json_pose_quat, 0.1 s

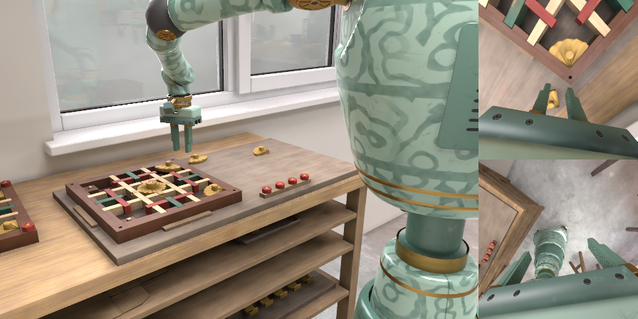R 346 -167 304, 0 0 -100, 0 -100 0, 110. L 433 541 81, 0 -1 -100, 41 91 -1, 30. Base. Camera -699 349 438, 94 2 -33, 2 -100 -1
{"right": {"position": [0.346, -0.167, 0.304], "rotation": [0.002, 1.000, 0.000, 0.000], "gripper": 0.110}, "left": {"position": [0.433, 0.541, 0.081], "rotation": [0.001, -0.210, -0.978, 0.003], "gripper": 0.030}, "base": [0.000, 0.000, 0.000]}

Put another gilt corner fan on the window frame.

{"left": {"position": [0.480, 0.516, 0.076], "rotation": [0.001, -0.231, -0.973, 0.003]}}
